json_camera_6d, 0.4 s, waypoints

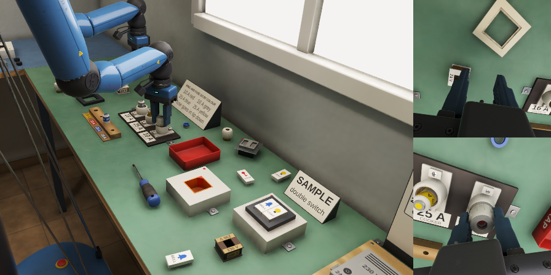R -150 -58 1232, -5 86 50, 88 27 -38, 34. L -271 -292 1498, -4 86 50, 53 45 -72, 38. Base. Camera 635, 4 -86 -50
{"right": {"position": [-0.150, -0.058, 1.232], "rotation": [0.468, -0.423, 0.776, 0.883, 0.270, -0.385], "gripper": 0.034}, "left": {"position": [-0.271, -0.292, 1.498], "rotation": [0.847, -0.237, 0.477, 0.531, 0.446, -0.721], "gripper": 0.038}, "base": [0.000, 0.000, 0.000]}

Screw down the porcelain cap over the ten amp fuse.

{"right": {"position": [-0.148, -0.059, 1.231], "rotation": [0.639, -0.359, 0.681, 0.768, 0.351, -0.536], "gripper": 0.000}, "left": {"position": [-0.270, -0.292, 1.498], "rotation": [0.847, -0.237, 0.477, 0.531, 0.447, -0.720], "gripper": 0.038}, "base": [0.000, 0.000, 0.000]}
